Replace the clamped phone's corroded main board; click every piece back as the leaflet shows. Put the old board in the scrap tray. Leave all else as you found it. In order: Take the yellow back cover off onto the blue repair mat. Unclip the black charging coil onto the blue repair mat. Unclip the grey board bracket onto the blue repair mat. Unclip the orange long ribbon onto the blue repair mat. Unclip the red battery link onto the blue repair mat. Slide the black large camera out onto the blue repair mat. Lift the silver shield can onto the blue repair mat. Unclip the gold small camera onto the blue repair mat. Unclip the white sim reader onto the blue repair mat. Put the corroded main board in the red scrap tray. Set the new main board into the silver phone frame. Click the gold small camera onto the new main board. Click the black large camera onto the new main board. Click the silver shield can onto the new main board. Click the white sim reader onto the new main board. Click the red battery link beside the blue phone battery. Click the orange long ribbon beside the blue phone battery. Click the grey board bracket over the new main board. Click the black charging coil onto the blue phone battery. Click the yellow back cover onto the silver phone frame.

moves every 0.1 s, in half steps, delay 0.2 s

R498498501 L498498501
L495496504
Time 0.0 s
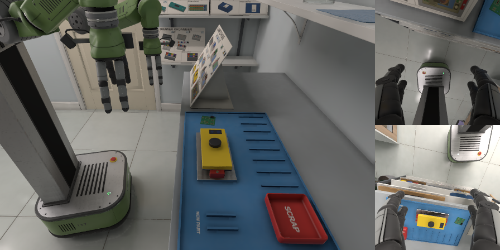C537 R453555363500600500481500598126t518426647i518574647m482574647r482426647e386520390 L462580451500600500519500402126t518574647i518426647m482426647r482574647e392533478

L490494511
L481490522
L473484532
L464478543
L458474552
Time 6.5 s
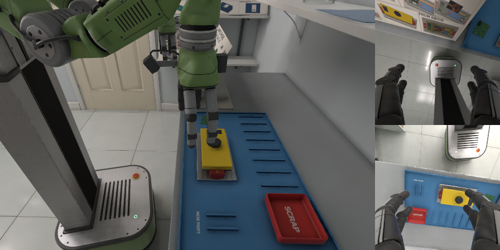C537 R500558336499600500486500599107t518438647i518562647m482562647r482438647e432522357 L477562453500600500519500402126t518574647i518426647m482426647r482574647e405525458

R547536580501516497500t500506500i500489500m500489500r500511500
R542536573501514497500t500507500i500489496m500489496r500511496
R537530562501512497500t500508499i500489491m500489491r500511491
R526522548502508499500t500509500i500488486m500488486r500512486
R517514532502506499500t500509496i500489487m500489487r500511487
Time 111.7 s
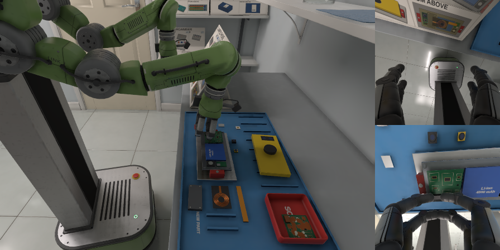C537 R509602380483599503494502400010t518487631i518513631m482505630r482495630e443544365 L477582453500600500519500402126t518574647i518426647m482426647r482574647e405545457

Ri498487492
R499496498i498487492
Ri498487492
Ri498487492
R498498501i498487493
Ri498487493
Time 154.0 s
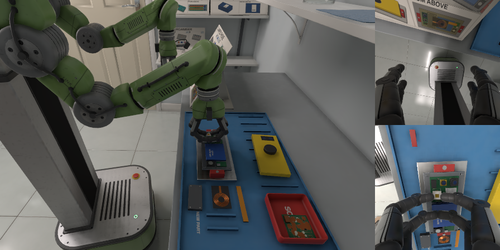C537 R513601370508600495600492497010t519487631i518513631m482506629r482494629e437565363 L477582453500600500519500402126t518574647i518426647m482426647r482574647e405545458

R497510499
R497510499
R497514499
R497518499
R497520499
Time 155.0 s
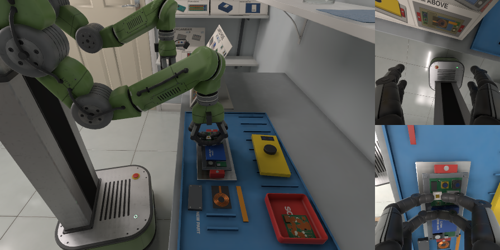C537 R513605370509600496600491499010t519487629i518514630m482506629r482494629e436566363 L477582453500600500519500402126t518574647i518426647m482426647r482574647e405545457

hold
hold
Rt500506497i500490495m500493496r500507496
Rt500502499i500496498m500497499r500503499
Rt500499500i500501500m500501500r500499500
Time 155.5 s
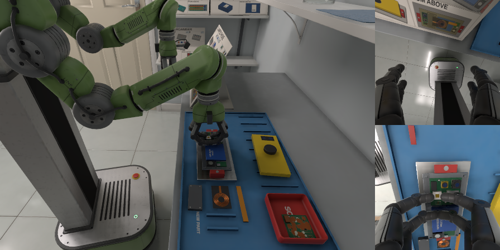C537 R513604370508600495600492499010t519487630i518513631m482506629r482494629e436565363 L477582453500600500519500402126t518574647i518426647m482426647r482574647e405545457

Rt500498500
Rt500497500i500503500m500502500r500498500
R497498499t500497500i500504500m500506500r500494500
Rt500499500i500502499m500507500r500493500
Ri500500499
Rt500501500m500504501r500496501
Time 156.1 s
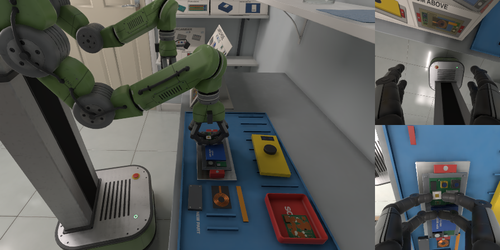C537 R514604370508600495600492499015t519484631i518515631m482509630r482492630e436565363 L477582453500600500519500402126t518574647i518426647m482426647r482574647e405545457

Ri500499500
hold
hold
R498492501
R497486503
R493482514
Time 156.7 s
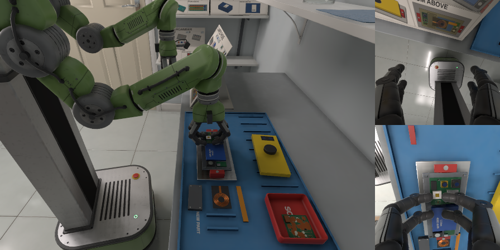C537 R513604370508600495600492499014t519485631i518515631m482515631r482485631e436565363 L477582453500600500519500402126t518574647i518426647m482426647r482574647e405545457

R487484530499500503500
R480492553500500504500
R478502572498502505500
R472512583499502507500
R471518586499500507500
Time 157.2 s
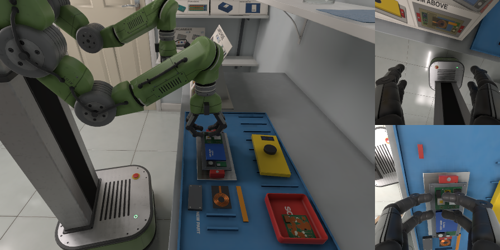C537 R511601376506600495600494499014t519485631i518515631m482515631r482485631e436564364 L477582453500600500519500402126t518574647i518426647m482426647r482574647e405545457

R474522573501500506500
R480522557500500504500
R487520534502502504500
R493518519
R496510506
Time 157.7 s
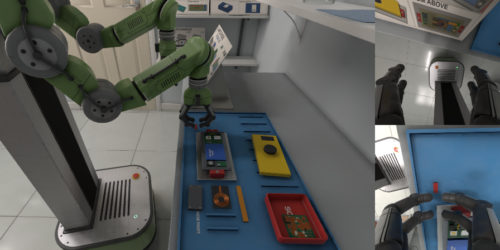C537 R505606395501600493600499498014t519485631i518515631m482515631r482485631e437565368 L477582453500600500519500402126t518574647i518426647m482426647r482574647e405545457

hold
hold
hold
R500506500
R500514500
R499516498
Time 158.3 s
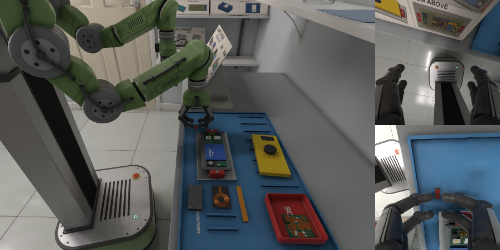C537 R504608398500600494600500497014t519485631i518515631m482515631r482485631e437565369 L477582453500600500519500402126t518574647i518426647m482426647r482574647e405545457

R499514498
R497510499500502500500
R497508499
R498504501500500500500
hold
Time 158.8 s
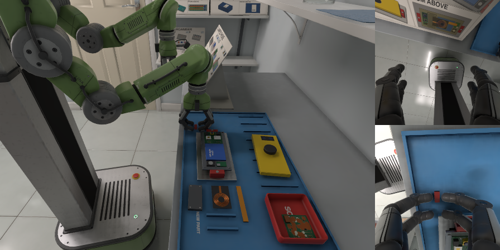C537 R504612398500600494600500497014t519485631i518515631m482515631r482485631e437566369 L477582453500600500519500402126t518574647i518426647m482426647r482574647e405545458

hold
hold
Rt500505500i500495500m500495500r500505500
hold
Rt500505500i500495500m500495500r500505500
Rt500504500i500495500m500495500r500505500
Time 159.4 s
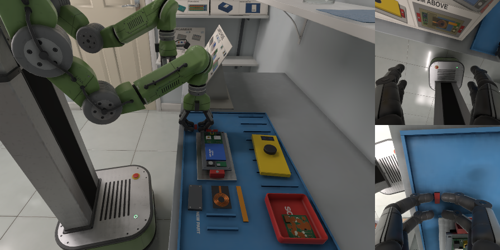C537 R504612398500600494600500497010t519487631i518513631m482513631r482487631e437566369 L477582453500600500519500402126t518574647i518426647m482426647r482574647e405545458

Rt500503500i500495500m500495500r500505500
Rt500499500i500500499m500495500r500505500
Rt500501498i500496497m500498498r500502498
Rt500504496i500493495m500495496r500505496
Rt500507495i500490494m500492493r500508493
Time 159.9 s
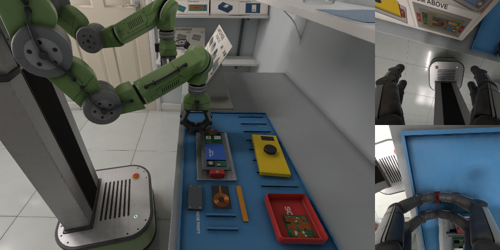C537 R504612398500600494600500497004t519490631i518510631m482507631r482493631e437566369 L477582453500600500519500402126t518574647i518426647m482426647r482574647e405545458

Ri500489494
Rm500492495r500508495
hold
Rr500508496
hold
